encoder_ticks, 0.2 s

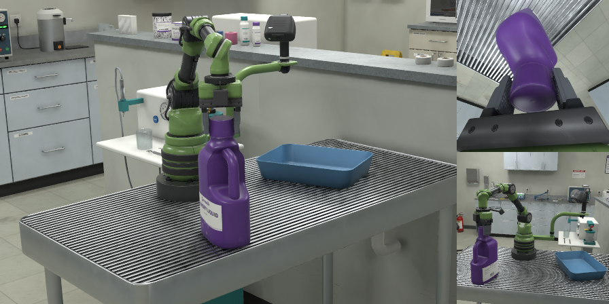R joints 24 36 68 -27 90 -11, 344 -152 266, 1 0 -100, 63 78 0, 57. Camera 1646 -1213 649, -75 62 -25, 64 76 -3
2320,2461,2820,1746,3069,1918,57

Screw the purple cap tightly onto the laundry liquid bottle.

2320,2469,2825,1749,3061,2296,47
